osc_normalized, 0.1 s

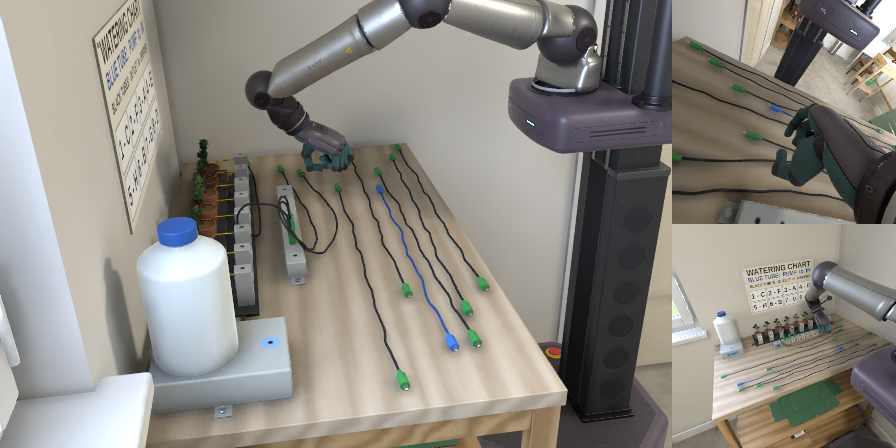R 547 -40 925, -3 -19 -98, -99 14 0, 12, tips 17 28 107, 17 66 108, 7 44 74, -10 40 66, -21 39 60. Base. Camera 682 1354 1493, -9 -89 -44, -99 13 -5

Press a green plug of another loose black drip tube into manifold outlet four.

[-0.013, -0.039, -0.044, -0.062, 0.009, 0.032, 0.76, 0.000, 0.000, 0.000, 0.000, 0.000, 0.000, 0.000, 0.000, 0.000, 0.000, 0.000, 0.000, 0.000, 0.000, 0.000, 0.000, 0.000, 0.000]
